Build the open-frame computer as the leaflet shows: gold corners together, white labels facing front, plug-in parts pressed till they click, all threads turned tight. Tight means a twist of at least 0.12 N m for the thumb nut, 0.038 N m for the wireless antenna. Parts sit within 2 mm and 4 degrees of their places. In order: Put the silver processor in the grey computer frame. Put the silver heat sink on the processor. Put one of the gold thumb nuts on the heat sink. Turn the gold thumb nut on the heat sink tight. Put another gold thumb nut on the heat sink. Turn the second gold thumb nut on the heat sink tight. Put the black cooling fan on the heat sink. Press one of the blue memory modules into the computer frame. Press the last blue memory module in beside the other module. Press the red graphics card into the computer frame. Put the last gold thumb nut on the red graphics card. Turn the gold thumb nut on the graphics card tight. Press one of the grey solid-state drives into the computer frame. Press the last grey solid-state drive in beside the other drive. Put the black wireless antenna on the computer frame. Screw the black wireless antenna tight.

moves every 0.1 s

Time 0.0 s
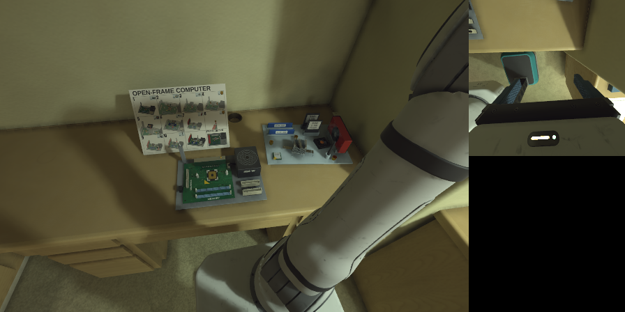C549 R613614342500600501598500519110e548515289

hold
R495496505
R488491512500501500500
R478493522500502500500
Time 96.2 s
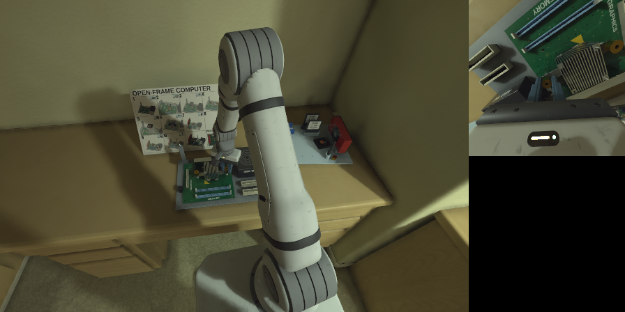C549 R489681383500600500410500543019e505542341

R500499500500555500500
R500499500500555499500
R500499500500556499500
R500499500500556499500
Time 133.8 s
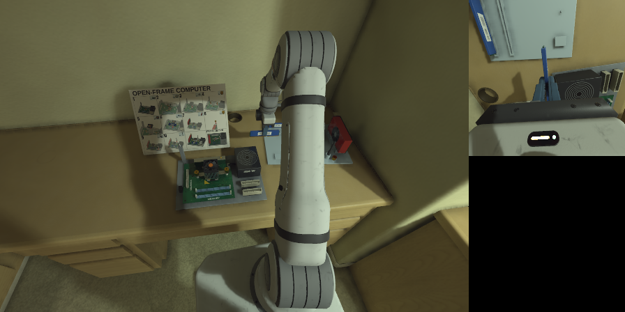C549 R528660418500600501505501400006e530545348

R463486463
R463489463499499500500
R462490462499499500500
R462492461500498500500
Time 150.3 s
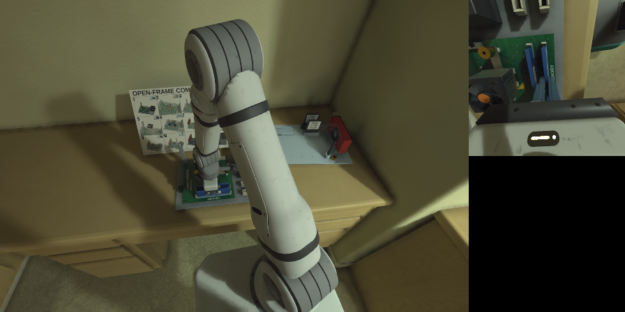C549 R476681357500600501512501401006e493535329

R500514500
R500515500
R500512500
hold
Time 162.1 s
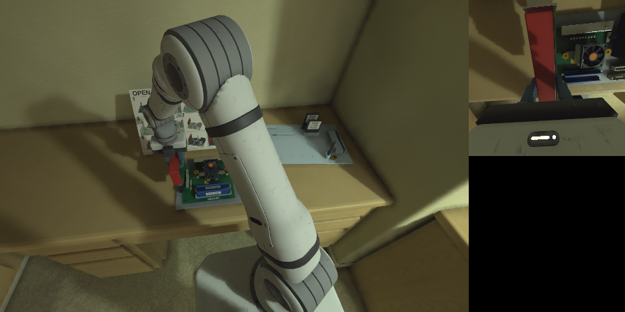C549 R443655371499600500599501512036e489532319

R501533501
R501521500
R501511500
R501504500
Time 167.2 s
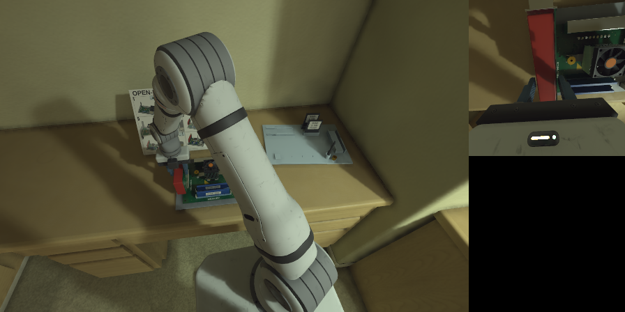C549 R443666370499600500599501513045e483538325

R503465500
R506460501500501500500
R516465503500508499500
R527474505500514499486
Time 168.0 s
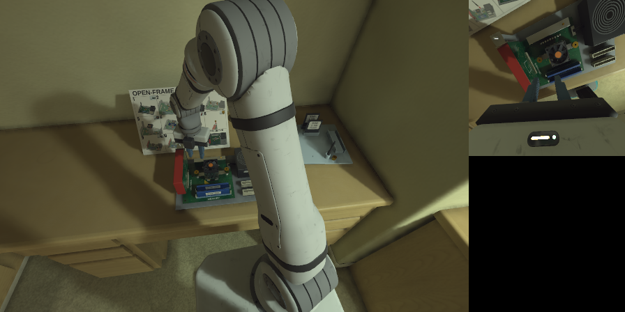C549 R465645375499600501598501478031e501525316

R546493509500519499500
R547495509500518499500
R547495510500518500500
R548496510500519500500
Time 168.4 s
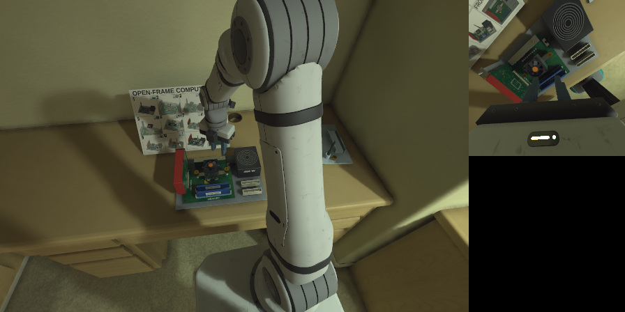C549 R485643379499600501587501451031e511522315

R549497510500519499500
R550499509500518499500
R550500510500518499500
R550500511500519500500
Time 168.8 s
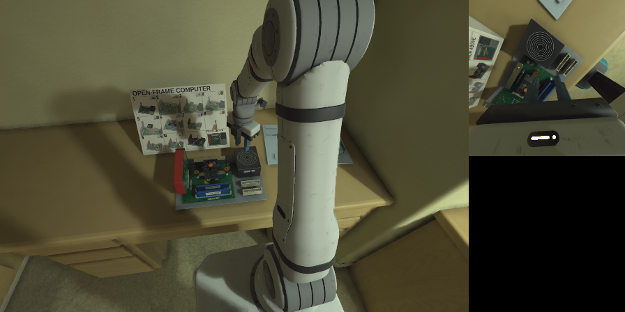C549 R507642383500600501570501429031e519521316

R551500511500519500500
R551501510500518499500
R551502510500518499500
R551502510500519499500
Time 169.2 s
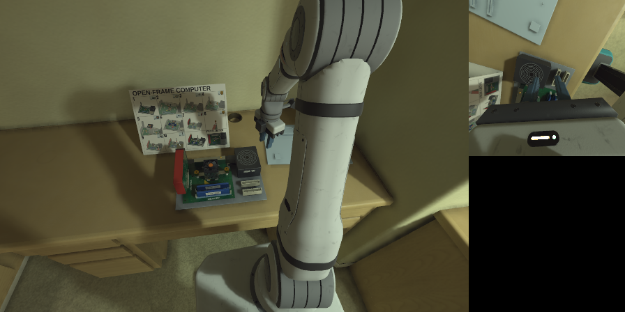C549 R529643388499600500548501412031e528522318

R551502510500519499500
R551503510500518499500
R551505510500518500500
R551505511500519500500
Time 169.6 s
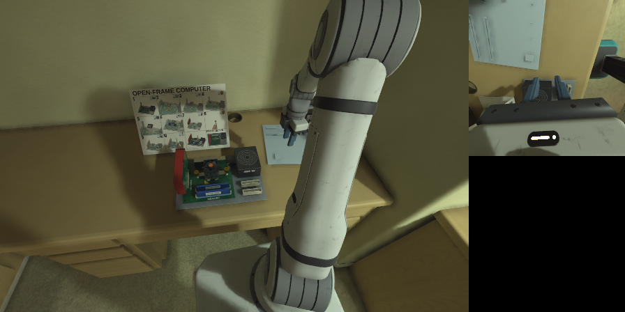C549 R552645393499600500521500402031e537525323

R550505511500519499500
R549505510500519499500
R549506510500518499500
R549507510500518499500
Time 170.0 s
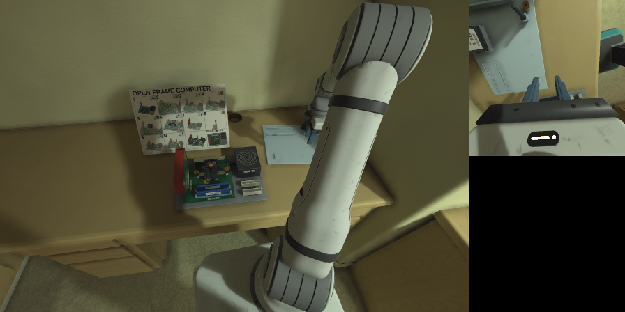C549 R573647397500600500493500400031e547530328

R548508510500519499500
R547509509500519500500
R546510509501518500500
R544511509501518499500
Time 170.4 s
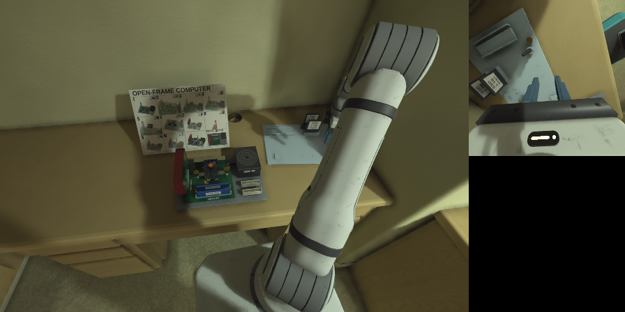C549 R594651401499600500465500406031e559538333

R541512508500519499500
R539513508500519499500
R536515508500518500500
R531520506500516500500
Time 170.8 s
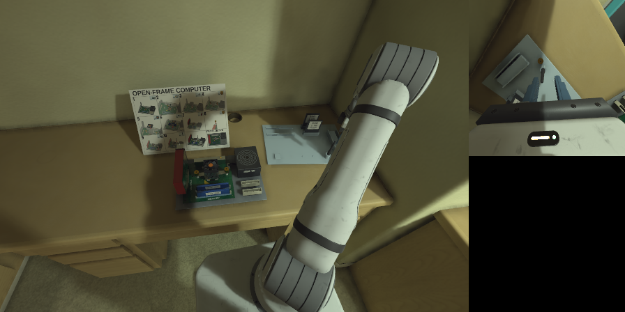C549 R610657405499600500441499420031e569547338

R520533504500510499500
R510545502
R503544501
R501536500
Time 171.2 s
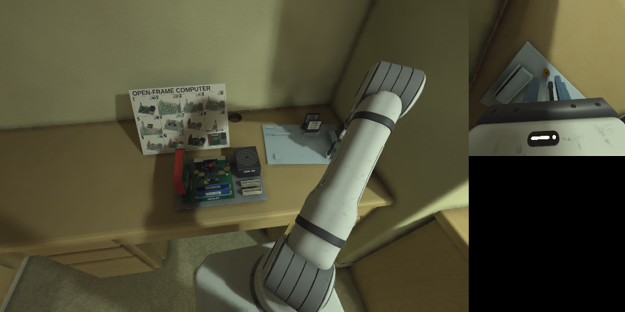C549 R614675406500600499436499423031e575558344

R500523500501500500500
R499513500
R499505500
hold
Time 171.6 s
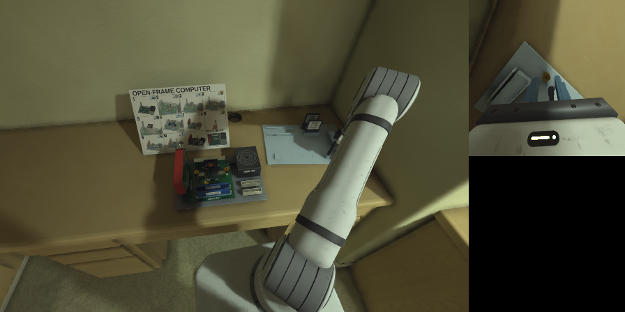C549 R614680406500600500436500423031e576562346

R500500500
hold
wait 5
R502507499
R503513499
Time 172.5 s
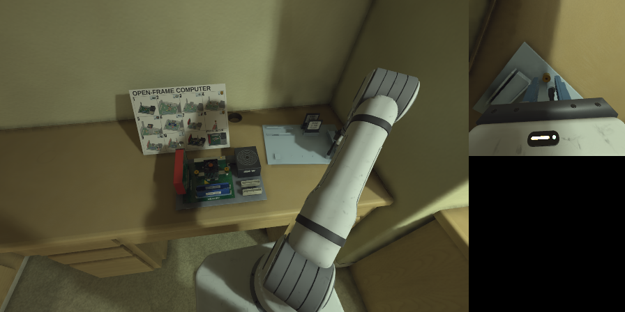C549 R615682406500600500436500423031e577563346

R503516499
R501514500
R500511500
R500507500
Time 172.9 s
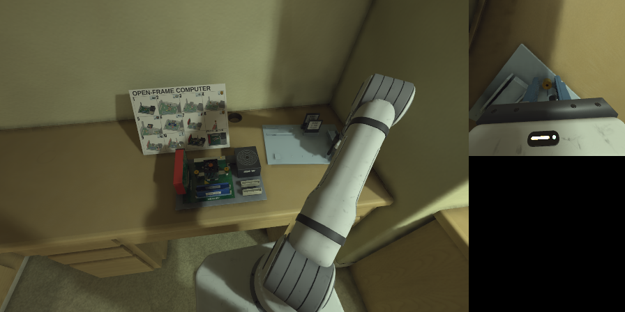C549 R615688406500600500436500423031e578567348

hold
hold
R500500500500500500468
hold
hold
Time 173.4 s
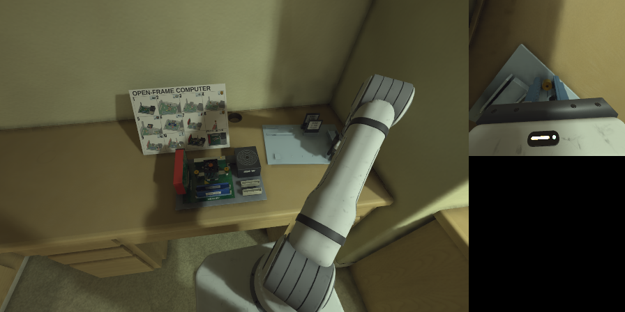C549 R615688406500600500436500423022e578567348

hold
hold
hold
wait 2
R500490500
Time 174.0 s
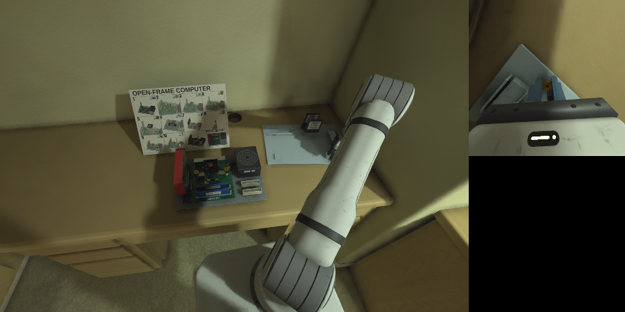C549 R615688406500600500436500423018e578567348

R500479500
R500467500
R500460500
R501456500
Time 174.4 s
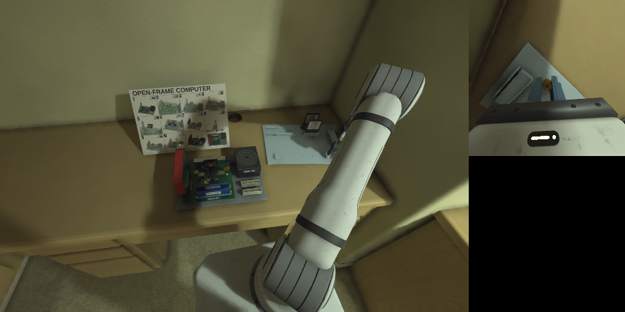C549 R615673406500600500436500423018e576559344

R499457499500499500500
R492461499500492500500
R483465500499484500500
R476473500499474500500
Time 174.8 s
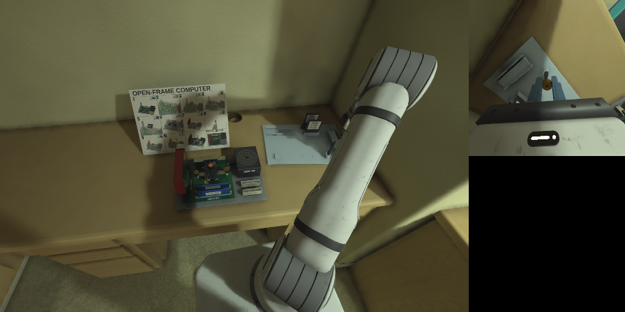C549 R610657406500600500450500413018e570549339

R472481499500467500500
R469486499500464501500
R466487499500463501500
R464489499500463501500
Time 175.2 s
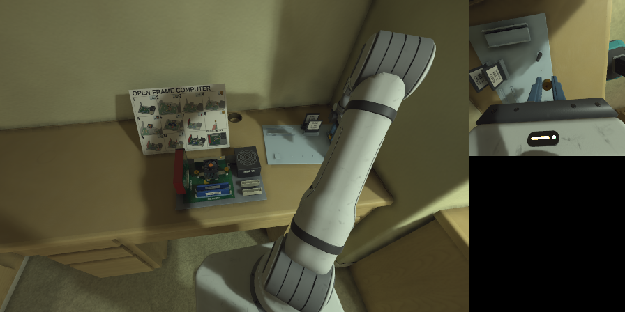C549 R596651405500600500502500400018e562542336

R463490499499464500500
R462491499499464500500
R461492499500463501500
R461492498500463501500
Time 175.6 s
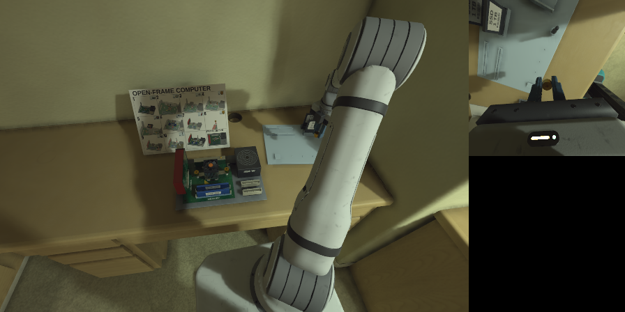C549 R580647404500600500555500416018e553536334

R460492499500464500500
R459494499500464500500
R458495499499464501500
R458495498499463501500
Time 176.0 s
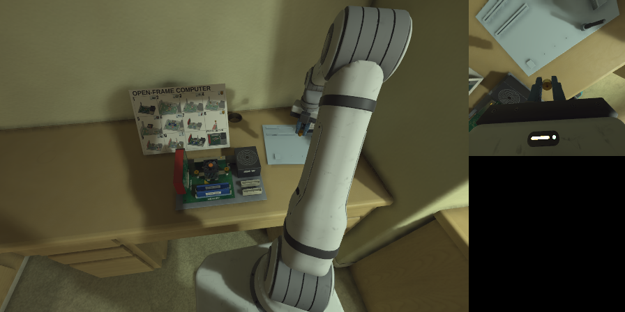C549 R561645404500600500590500457018e544532331

R458495499500463500500
R458496498500464500500
R458496499500464501500
R458497499499463501500
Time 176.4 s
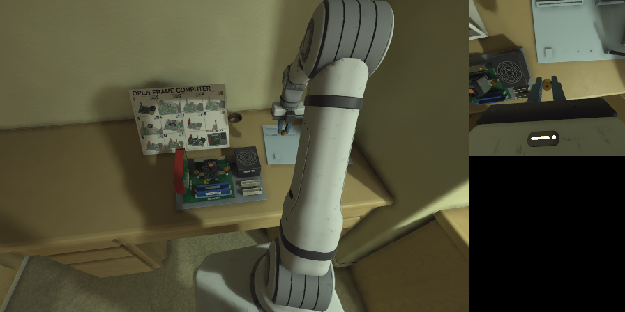C549 R543643403500600500599500512018e536529329

R457497499500463500500
R457498499500464500500
R457498498500464501500
R457499498500464501500
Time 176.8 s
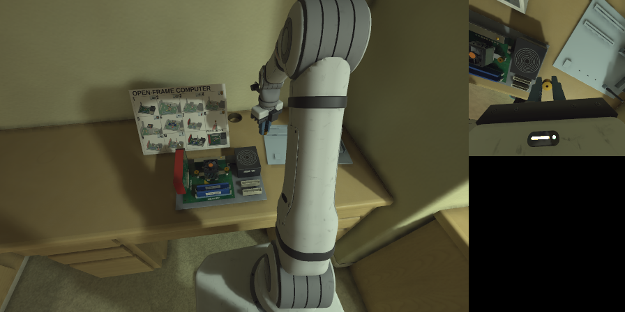C549 R524642403500600500578500562018e528528328

R457499499500464500500
R457499499500463500500
R457500499499463501500
R457500499499464501500
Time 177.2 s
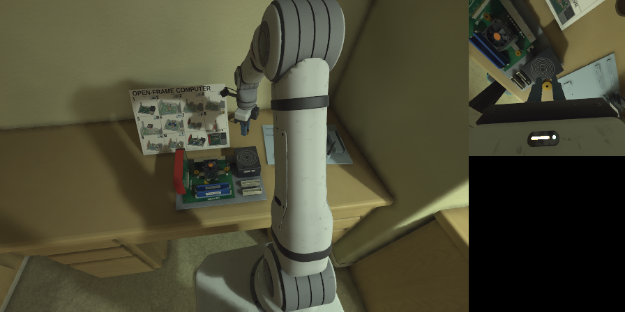C549 R505642402500600500533500594018e520528328

R458500499500464500500
R458501498500463500500
R458502498500463501500
R458502499500464501500
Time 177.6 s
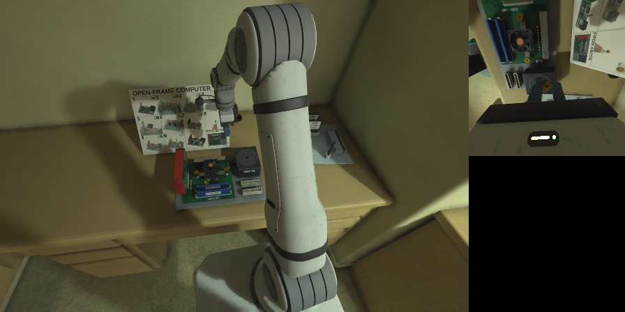C549 R487643401500600500478500598018e511530329

R459502499500464501500
R460503499500464500500
R460504499500464500500
R461504499500463501500
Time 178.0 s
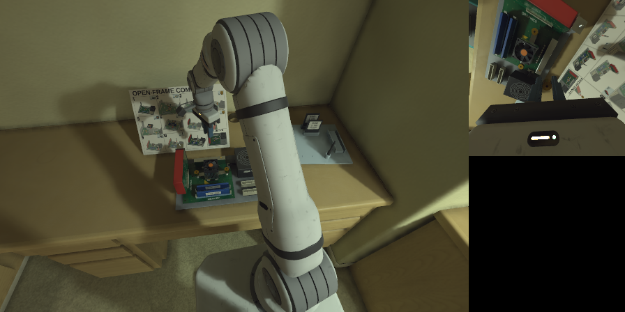C549 R469644401500600500430500572018e503534331

R462505498500463501500
R463505498500464501500
R464506499500464500500
R466508499500463500500
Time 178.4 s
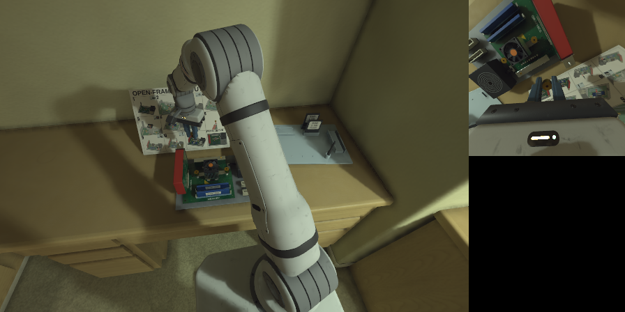C549 R453647400500600500403500524018e495538332

R468509499500464500500
R472509499500466501500
R477510499500470501500
R484513500500480501500
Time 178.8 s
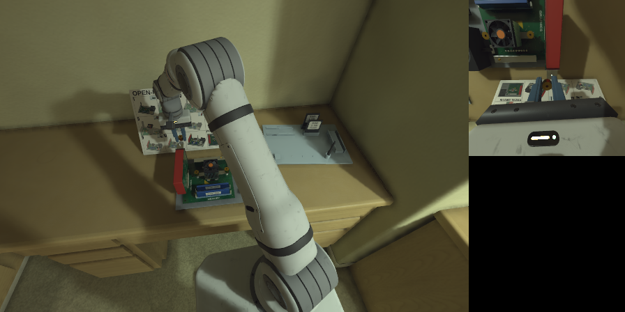C549 R442651400499600500403500477018e487543334

R489514500500491500500
R494509499
hold
hold
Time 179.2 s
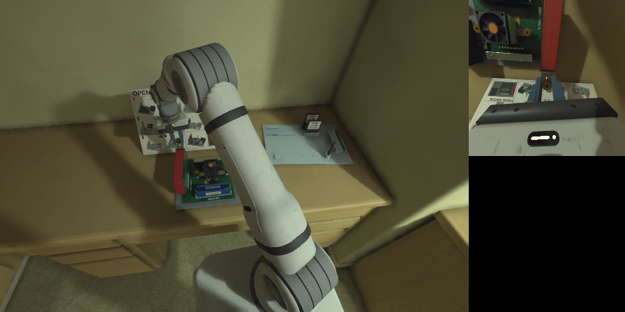C549 R439655400500600500404500473018e485546336

hold
hold
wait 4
R500502501
R499504501
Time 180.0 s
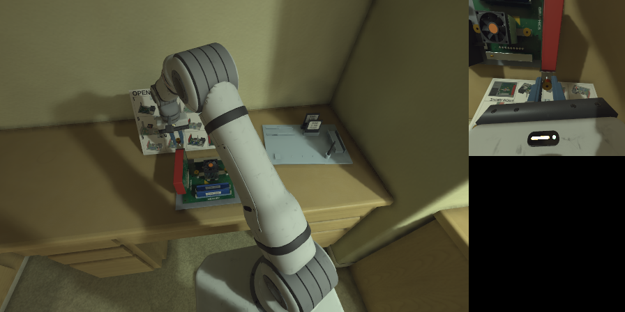C549 R440655400500600500404500473018e485546336

R499505501
R500504500
R500505500
R500506500
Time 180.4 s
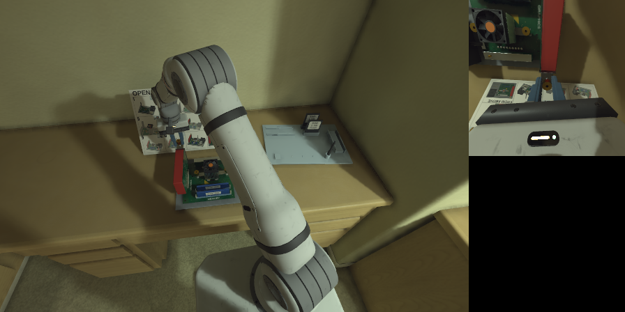C549 R439657400500600500404500473018e484548337

R500506500
R500505499
R500503500
hold
hold
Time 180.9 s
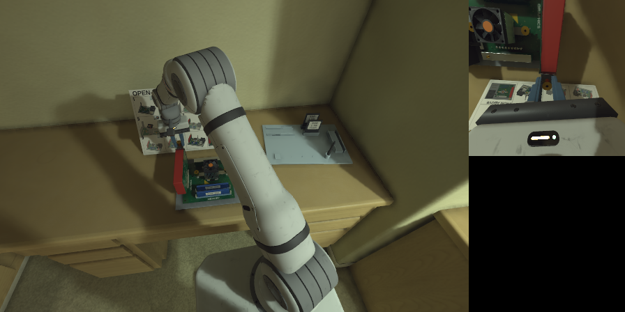C549 R439659400499600500404500473018e484548337

R500503500500500500511
hold
hold
hold
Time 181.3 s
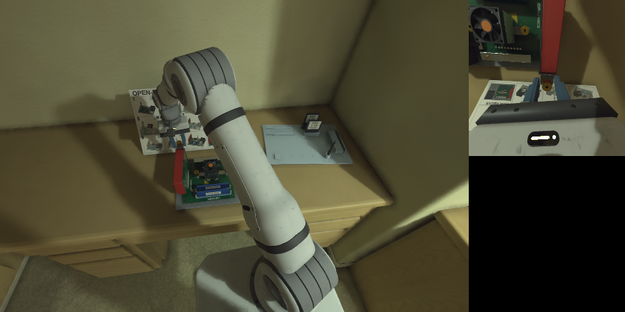C549 R439660400499600500404500473029e484549337

R500499501
R499499504
R499500504500500500485
R499500502
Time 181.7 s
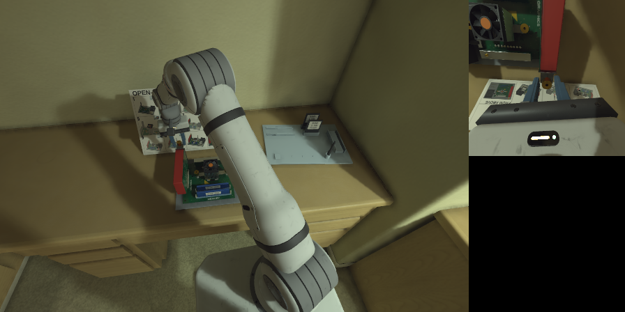C549 R439660401499600500404500473026e484549338

hold
hold
hold
R500499500500500500495
R500499500500512500500
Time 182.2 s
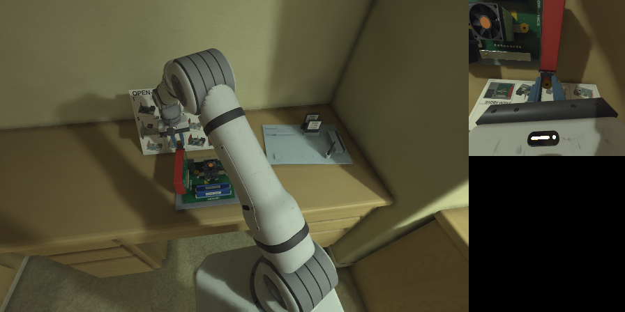C549 R439660401499600500403500475019e484549338

R500499500500534500500
R500499500500550500500
R500499500500555500500
R500499500500555500500
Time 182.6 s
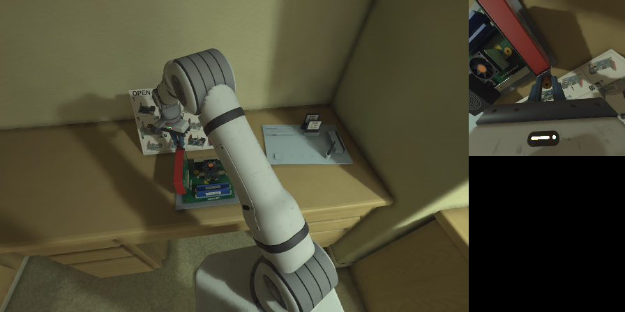C549 R439660401500600500411500546019e484550338

R500499500500555500500
R500499500500555500500
R500499500500556500500
R500499500500556500500
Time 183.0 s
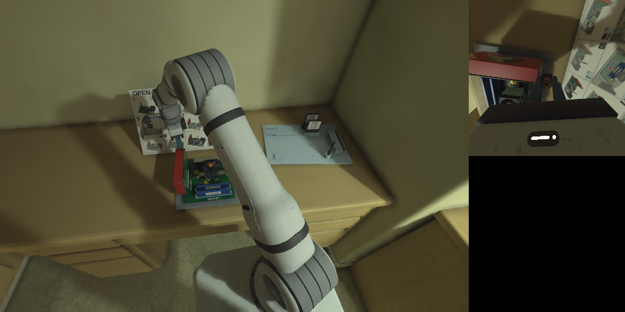C549 R439660401499600500475500597019e484550338

R500499500500555500500
R500499500500555500500
R500499500500555500500
R500499500500556500500
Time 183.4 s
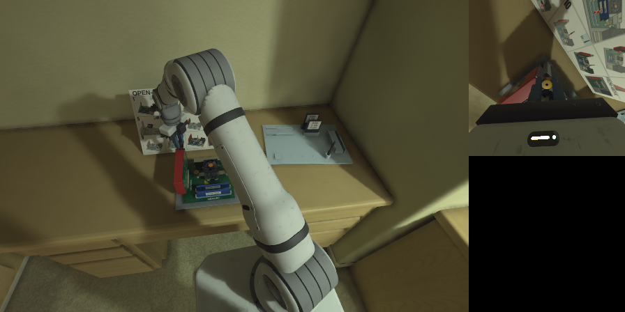C549 R439660401499600500554501584019e484550338

R500499500500556500500
R500499500500555500500
R500499500500555499500
R500499500500555499500
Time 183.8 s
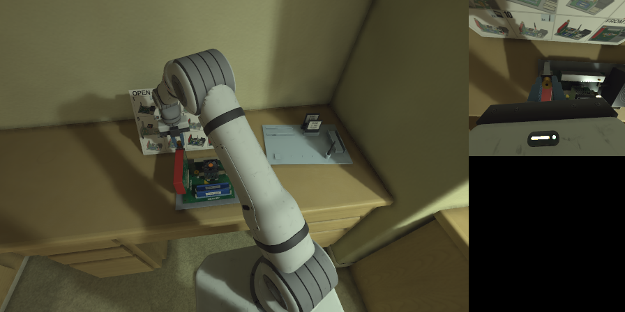C549 R439660401500600500599500516019e484550338

R500499500501555500500
R500499500501556500500
R500499500500556500500
R500499500500555500500
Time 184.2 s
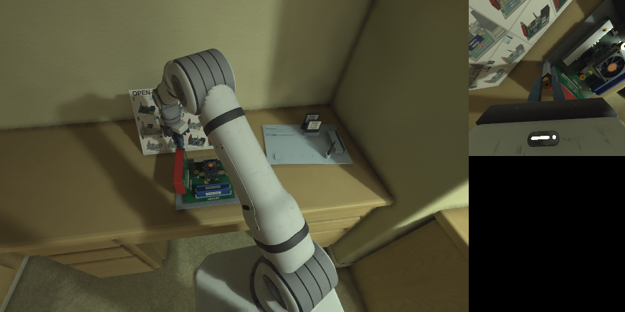C549 R439660401499600500578500438019e484550338

R500499500500555500500
R500499500500555500500
R500499500500556500500
R500499500500556500500
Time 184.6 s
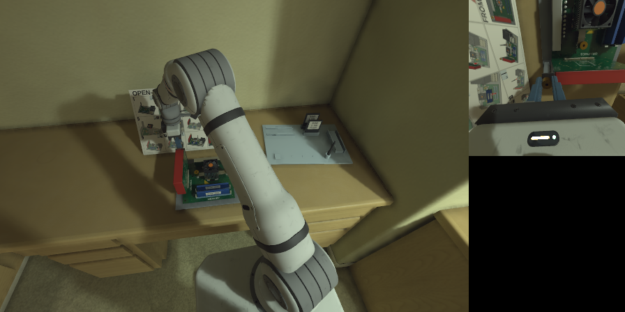C549 R439660401499600500507500400019e484550338

R500499500500555499500
R500499500500543499500
R500499500501521500500
hold
